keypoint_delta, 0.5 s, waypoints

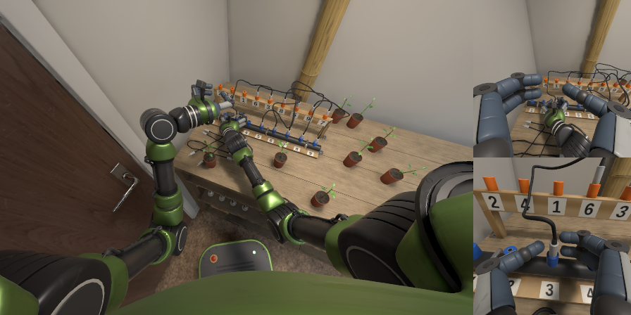R 3 669 649, 32 20 93, 95 -14 -29, 21, tips 0 -19 130, 12 18 130, -12 18 130. L -62 388 480, 28 19 94, 95 9 -30, 28, tips 0 23 130, 12 -22 131, -12 -22 131. Base. Camera 1608, 0 86 51, 100 0 0

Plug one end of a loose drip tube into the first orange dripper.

R503472422505487502496481505t500499500i500501500m500500500 L500497500495501502504502499t500500500i500500500m500500500 B500500500
